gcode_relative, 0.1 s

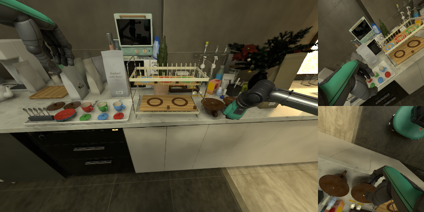R 585 -374 138, 90 -23 -36, -33 15 -93, 23, tips 15 28 124, 24 66 125, 6 66 125, -10 40 66, -21 39 60. L 421 250 399, 17 1 -99, -99 1 -17, 30, tips 15 -24 125, 21 -69 125, 4 -69 125, -12 -70 122, -27 -72 109. Base. Head 0 30. Camera 138 0 471, 81 0 -59, 0 -100 0

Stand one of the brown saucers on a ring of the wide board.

T1 G91 G1 X0.4 Y-6.3 Z-1.3 A1.1 B-1.4 C-4.5 S23.8
T2 G91 G1 X0.0 Y0.0 Z0.0 A0.0 B0.0 C0.0 S30.3
